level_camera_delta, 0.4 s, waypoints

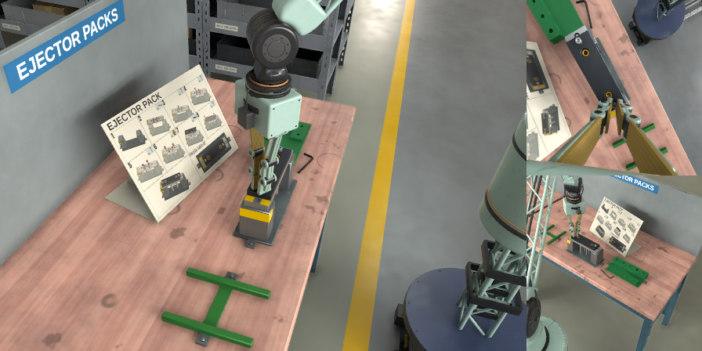R 36 670 810, 0 100 0, 60 0 -80, 10. Camera 821, 4 63 78, 100 -6 0

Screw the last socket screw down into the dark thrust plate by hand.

R501500501500529500515
